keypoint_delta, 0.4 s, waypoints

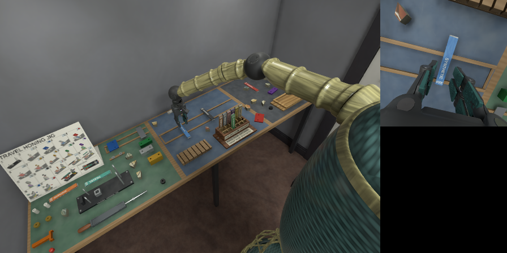R -155 872 921, 1 100 -2, -87 0 -49, 38. Base. Camera 954, -8 71 70, 99 11 0

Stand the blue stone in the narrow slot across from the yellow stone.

R479543535495500497504500502
